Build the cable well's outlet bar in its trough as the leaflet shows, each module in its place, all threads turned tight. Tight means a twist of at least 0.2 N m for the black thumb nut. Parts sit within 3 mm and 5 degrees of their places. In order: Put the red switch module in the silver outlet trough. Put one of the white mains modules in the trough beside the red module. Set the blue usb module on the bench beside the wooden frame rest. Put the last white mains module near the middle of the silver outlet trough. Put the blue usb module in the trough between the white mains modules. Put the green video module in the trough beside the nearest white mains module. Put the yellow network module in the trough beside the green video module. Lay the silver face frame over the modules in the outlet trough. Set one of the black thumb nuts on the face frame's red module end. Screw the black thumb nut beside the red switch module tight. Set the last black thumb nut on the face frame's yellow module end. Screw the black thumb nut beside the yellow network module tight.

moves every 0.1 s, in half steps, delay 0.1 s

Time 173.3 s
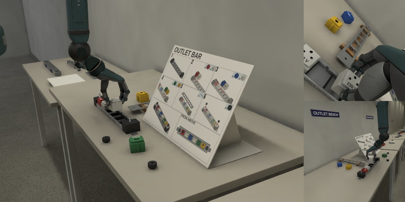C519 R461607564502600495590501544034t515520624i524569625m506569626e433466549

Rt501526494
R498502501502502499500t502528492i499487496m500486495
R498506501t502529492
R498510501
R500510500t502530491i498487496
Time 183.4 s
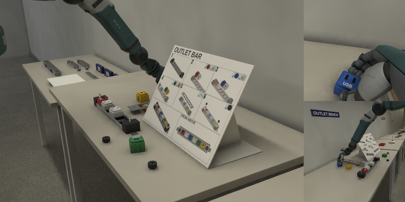C519 R512616625497592539600500508037t515520624i524571625m506572625e434506565

R500498506463458492500
R500500506463454490500
R500500508466454489500
R498500508468456487500
R497500505474460487500
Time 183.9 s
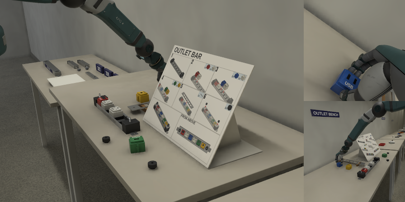C519 R512616625497600507589500546036t515520624i524572626m506572626e433509567

R497500503478466488500
R498500501487480493500
hold
hold
R500500500500500500500
Rt500508499i499494499m500496499
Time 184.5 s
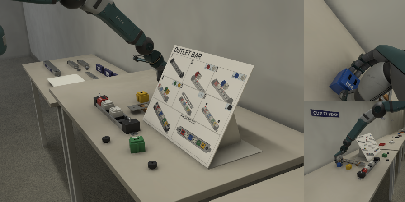C519 R512616625502600497580500560037t515520624i524572626m506572626e432509567

Rt501521495i498488497m500490496
Rt503535488i497481494m499483493
Rt504542484i497478493m499480492
R502496501
R502480501t505541483i498478493m499480492
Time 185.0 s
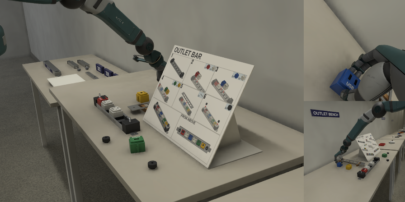C519 R512616625502600497580500560033t515522624i524570625m506570625e432509567

R501458498
R492428492i497478493
R480410482t505540484m500481492
R456418462502504501500t505538485i497479493
R433442441501506502500t504537486i498479494m500482493
